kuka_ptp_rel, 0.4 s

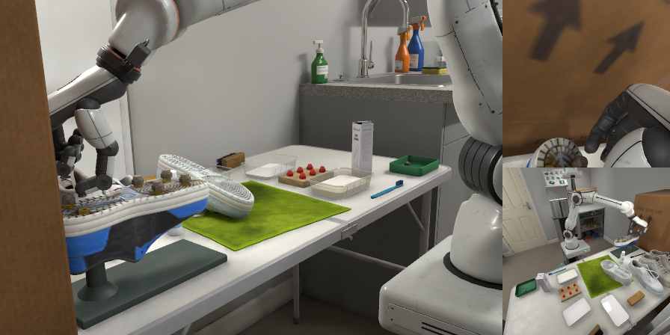R joints -48 17 89 -6 41 -16, 499 528 862, 1 2 -100, 63 78 2, 8, tips 24 45 155, 25 88 156, 9 61 105, -14 59 92, -31 55 83. Torso joints 282. Base. Camera -164 844 1072, 66 -71 -24, -73 -68 -3

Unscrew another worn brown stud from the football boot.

PTP_REL {A1 -5.28, A2 0.34, A3 0.21, A4 -26.60, A5 5.32, A6 38.49}
GRIP(8.4)
SET_ring({ring_x 0.2, ring_y -1.0, ring_z 1.1})
